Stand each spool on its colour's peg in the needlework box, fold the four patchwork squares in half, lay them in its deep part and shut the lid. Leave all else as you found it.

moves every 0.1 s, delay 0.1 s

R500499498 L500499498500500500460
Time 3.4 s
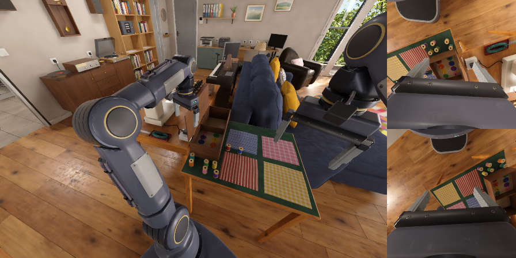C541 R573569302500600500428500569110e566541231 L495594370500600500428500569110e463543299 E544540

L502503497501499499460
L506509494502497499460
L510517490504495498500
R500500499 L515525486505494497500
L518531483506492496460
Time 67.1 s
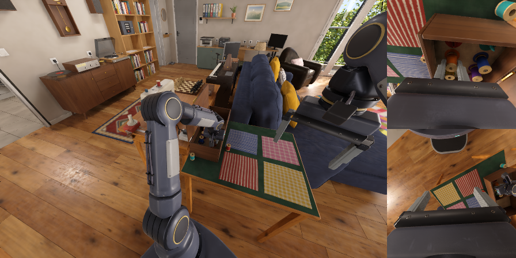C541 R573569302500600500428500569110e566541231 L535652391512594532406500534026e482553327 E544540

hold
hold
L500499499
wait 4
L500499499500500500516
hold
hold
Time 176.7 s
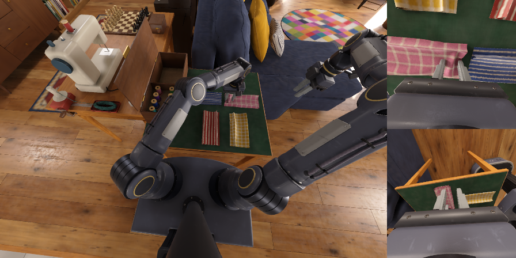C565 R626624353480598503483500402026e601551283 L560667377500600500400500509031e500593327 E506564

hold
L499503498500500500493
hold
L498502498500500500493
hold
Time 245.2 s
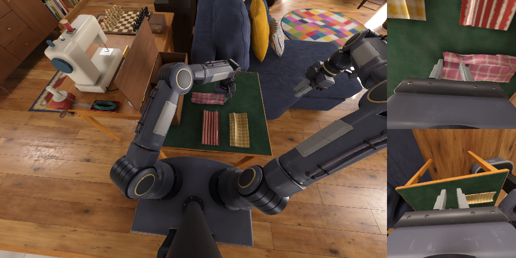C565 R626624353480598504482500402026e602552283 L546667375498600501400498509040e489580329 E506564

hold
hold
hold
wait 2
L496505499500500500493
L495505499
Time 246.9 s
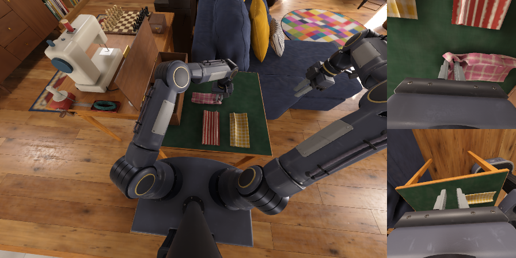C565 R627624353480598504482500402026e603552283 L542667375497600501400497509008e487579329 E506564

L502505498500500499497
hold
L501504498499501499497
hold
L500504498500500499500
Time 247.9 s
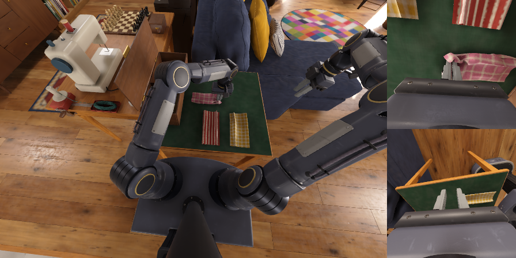C565 R626624353480598504482500402026e603552283 L543667375497600501400497509002e487579329 E506564

hold
L500501498
L500498498
L499493498500500498500
L497487498
L496483499499500499500
L497482500499500499500
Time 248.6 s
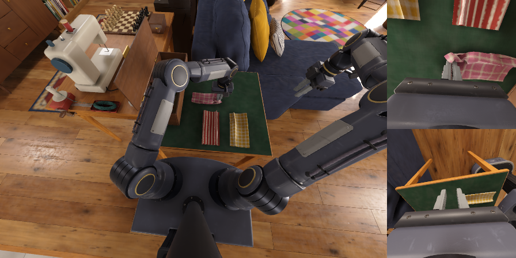C565 R626624353480598504482500402026e602552282 L542664374498600501400498509002e485577329 E506564

L497482500
L497483499500500499500
L497486499
L497489499500500499500
L498491500
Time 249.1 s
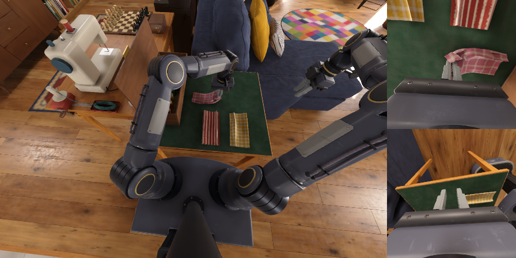C565 R626624353480598504482500402026e602552282 L541656374500600500400500509002e483573328 E506564

L498493499
hold
L499498499
hold
hold
L495493500500499499500
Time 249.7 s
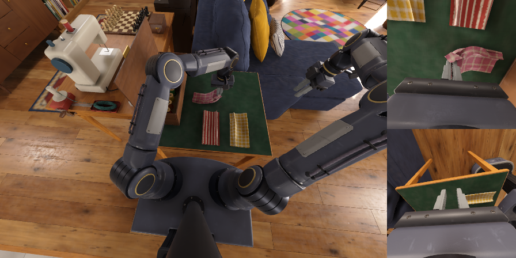C565 R626624353480598504482500402026e602552282 L541653374500600500400500509002e482571327 E506564

L490485501501498499500
L485475502503497499500
L481469503503496500500
L478463504504495500500
L476460504504494500500
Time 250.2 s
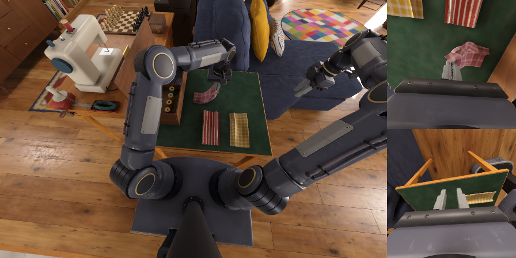C565 R626624353480598504482500402026e602552282 L534643376501600504400501504002e477565324 E506564

L476458504504494499500
L477458504504493499500
L479460504505490498500
L483465503505486497500e485486488
L486467504505484496500
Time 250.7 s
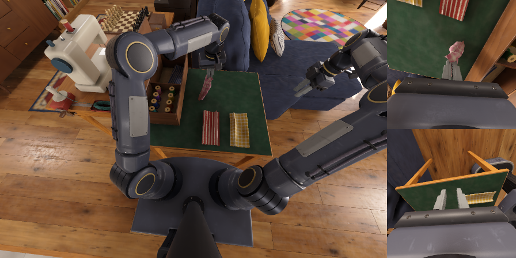C565 R626624353480598504482500402026e602552282 L524622378502599512401504490002e468553317 E506564

L486466505505483496500
L487466505505484496500
L487466504505483496500
L487467504505483496500
L487467504505483495500
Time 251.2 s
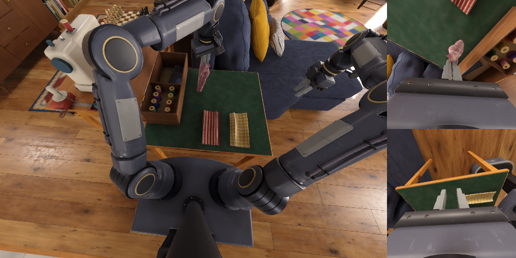C565 R626624353480598504482500402026e602552282 L517605381504598522409513461002e462547310 E506564

L485468505505483495500
L483471505505483496500
L481474505505483496500
L478477505505483496500
L474481506504484495500
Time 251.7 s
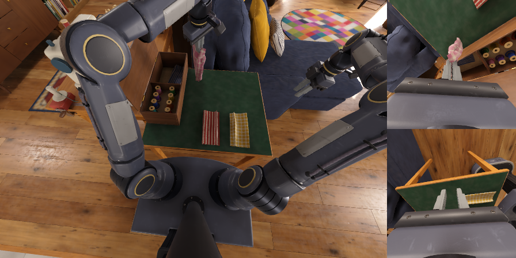C565 R626624353480598504482500402026e602552282 L509590384504595532426524438002e459542304 E506564

L471484506503484494500
L467489506502484493500
L465492507501484493500
L461495507501483493500
L461497507501483493500
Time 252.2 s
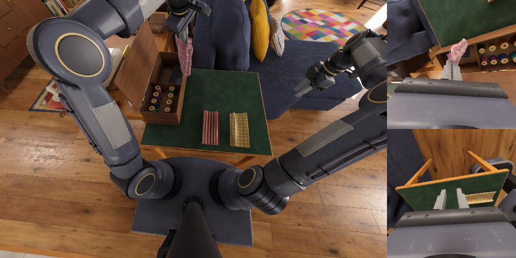C565 R627624353480598504482500402026e603552282 L494584388505593536450534420002e452539299 E506564

L459498507502483493500
L461499507502484493500
L461502506502484493500
L465506505501484493500
L471516502500487495500
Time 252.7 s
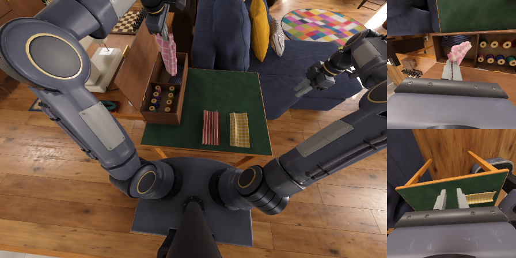C565 R627624353480598504482500402026e603552282 L474584392505591540480541411002e444538295 E506564

L476525500500491497500
L484534497499495498500
L492538495498498499500
L497537494498500500500
L499533494
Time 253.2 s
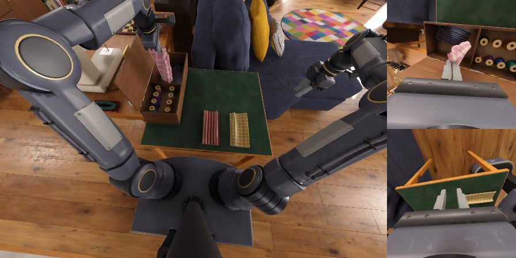C565 R627624353480598504482500402026e603552282 L465600391504592539492539408002e440538293 E506564

L499527495499500500500
L499522496499500500500e497503506
L500517496499500500500
L500512497499500500500
hold
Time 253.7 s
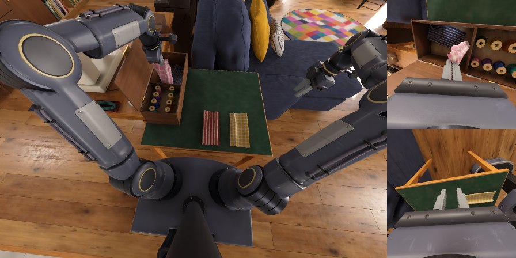C565 R627624353480598504482500402026e603552282 L465612389504593537492538408002e439539295 E506564

L499502499
hold
hold
hold
hold
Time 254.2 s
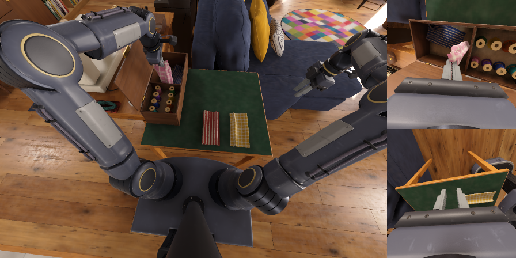C565 R627624353480598504482500402026e603552282 L465613389504593537492537408002e439539295 E506564

hold
L500504500
L500510501
L500517503
L501520506
L501522512
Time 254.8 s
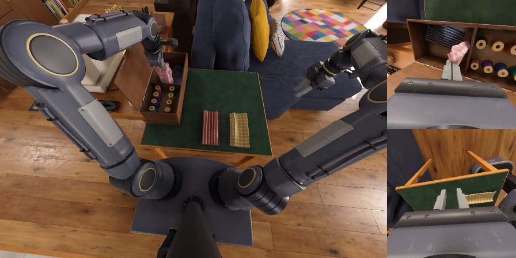C565 R627624353480598504482500402026e603552282 L465617390504593537492537408002e440540297 E506564

L501523517499500500500
L501522520
L502521520499500500500
L502521520499500501500
L501522519
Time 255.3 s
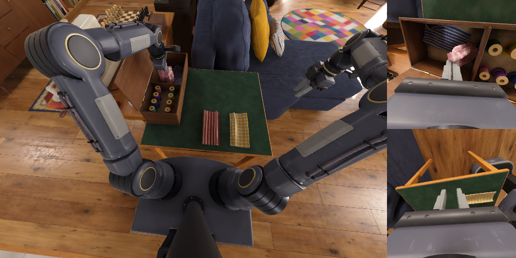C565 R627624353480598504482500402026e603552282 L466629399504594535492535407002e443546308 E506564

L501522520499500500500
L501522520
L502521520499500500500
L502521520499500500500
L502521520499500500500
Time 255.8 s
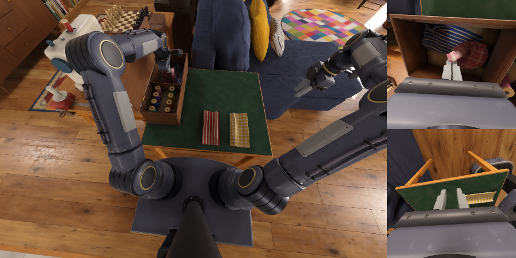C565 R627624353480598504482500402026e603552282 L467641410503594533491533406002e447556320 E506564

L502522521499500500500
L501520521
L501520521499499500500
L502520520
L502518518499500500500
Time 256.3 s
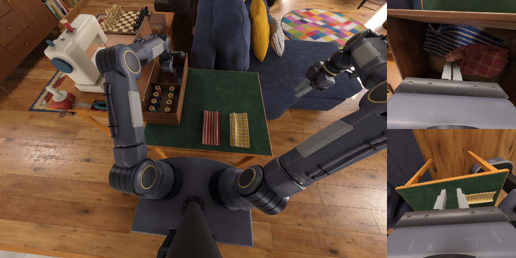C565 R627624353480598504482500402026e603552282 L468652421503595530492531405002e451570331 E506564

L501515515
L500512513
L501509509500500500500
L501506506
L500503503
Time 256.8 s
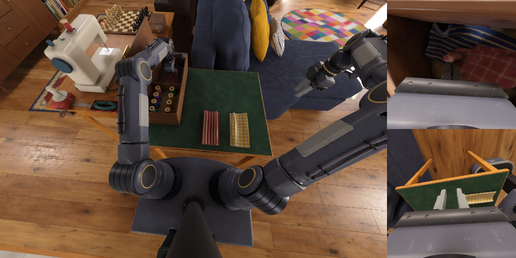C565 R627624353480598504482500402026e603552282 L469660429503596529492529405002e454582337 E506564

hold
hold
hold
L500499501500500500522
L500499503
L500500504
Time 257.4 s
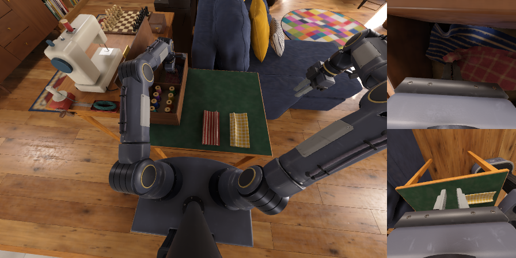C565 R627624353480598504482500402026e603552282 L469661430502596529491529405002e455585338 E506564

L500500504
L500499504
L500498504
hold
hold
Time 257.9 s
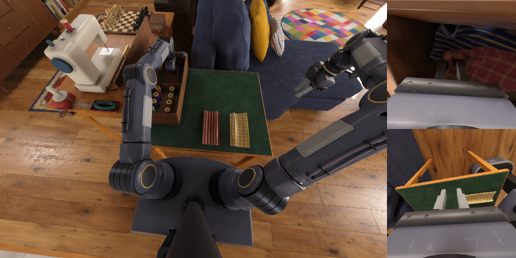C565 R627624353480598504482500402026e603552282 L470661433502596529491529405024e456589339 E506564

L499499499
hold
L499498499
L499495500
L499490501
L500485502501500500500
L500481502
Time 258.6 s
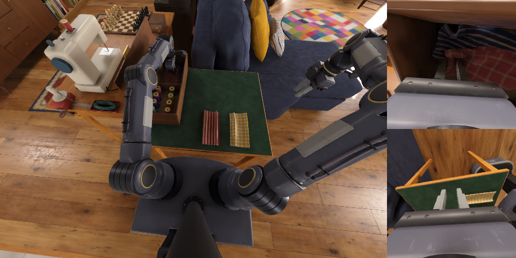C565 R627624353480598504482500402026e603552282 L470659433502596529492529405024e456590340 E506564

L499476500502500499500
L499474496
L500473492
L500475489501500500500
L499477488
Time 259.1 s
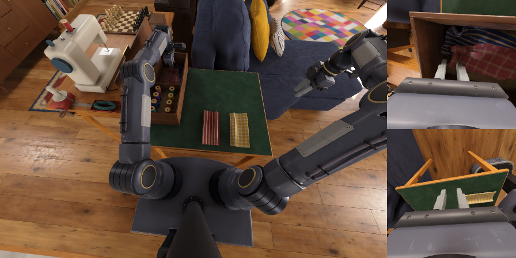C565 R627624353480598504482500402026e603552282 L470647433503595531492531405024e456583337 E506564

L499479488
L500482490
L499485492501500500500
L499489493
L499491495
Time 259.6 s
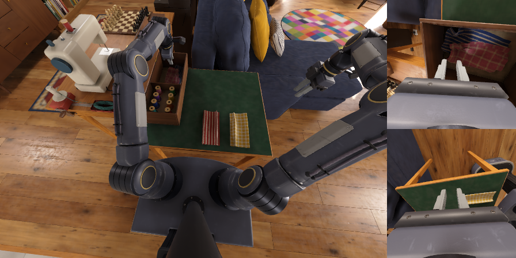C565 R627624353480598504482500402026e603552282 L470637428503595532492533406024e454572332 E506564

L499495497
hold
hold
hold
L503494493499500500517
L507489487e498490494
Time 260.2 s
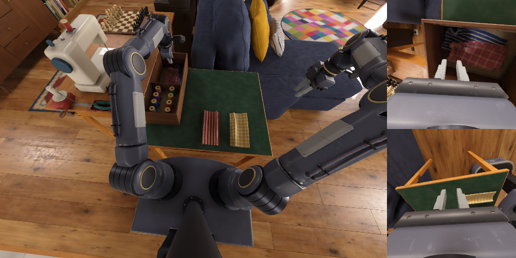C565 R627624353480598504482500402026e603552282 L470635427503594533492533406024e453570331 E506564

L513483479499500500500
L517482472498500500500
L524485465496500501500
L528493460495500501500
L531498458495500500500
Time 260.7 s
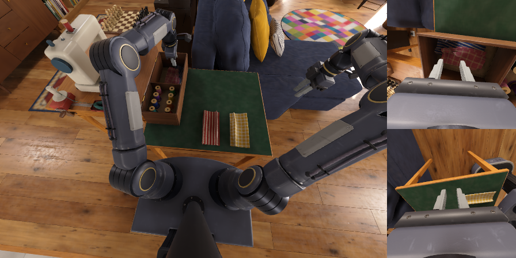C565 R627624353480598504482500402026e603552282 L479628414502596529491529405041e454560324 E506564

L532500457494500500500
L531500458494500500500
L531500458494500500500
L531500457494500500500
L532502458494500501500
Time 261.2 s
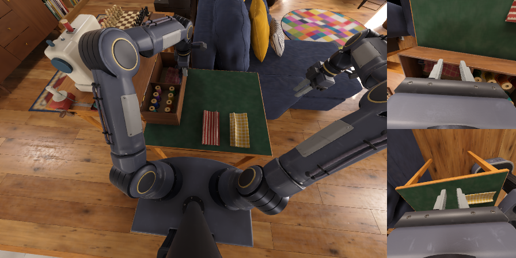C565 R627624353480598504483500402026e603552282 L495628392502598519492520402041e458550315 E506564

L531506459495500501500
L532509460495500500500
L532515461494500500500
L532520463494500500500e514503501
L530524466494500500500
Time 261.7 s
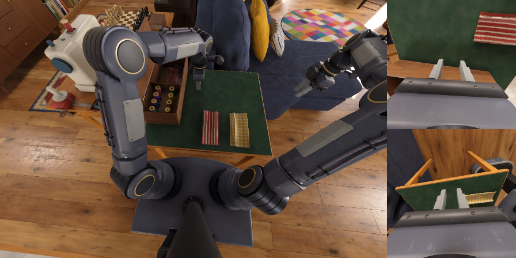C565 R627624353480598504482500402026e603552282 L512634372501600510491510401041e465546309 E506564

L529526467495500500500
L529527469495500500500
L530528468495501500500
L526528472495500500500
L522529476495500500500
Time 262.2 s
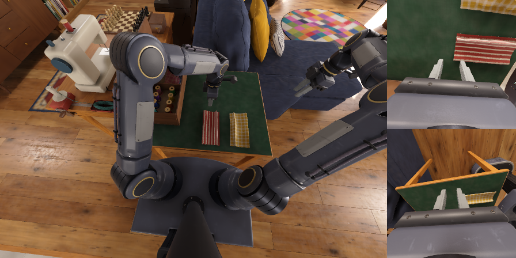C565 R626624353480598504482500402026e602552282 L528648356500600501491501400041e475550311 E506564

L514528484
L508528490
L502521496
L500515498
L499508499
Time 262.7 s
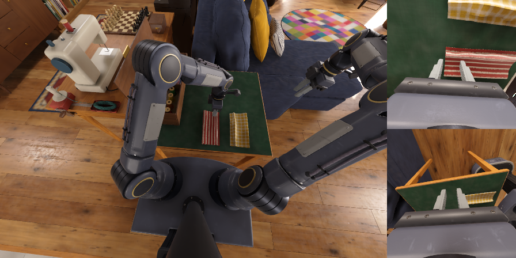C565 R626624353480598504482500402026e602552282 L534661350500600497491497400041e483555314 E506564

hold
hold
hold
L499502500
L498505500
L498507500
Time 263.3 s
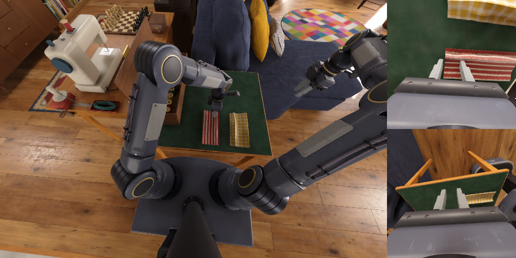C565 R626624353480598504482500402026e602552282 L533663350500600497491497400041e484556314 E506564

L499506500
L499503500
hold
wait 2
L499501499
L499503499
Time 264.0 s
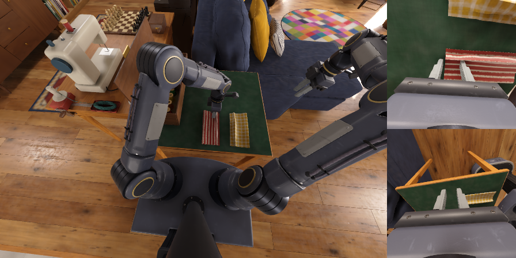C565 R626624353480598504482500402026e602552282 L533666350500600497491497400041e484558315 E506564

L499504499
L499503499
L499503499
L499504499
L499505499
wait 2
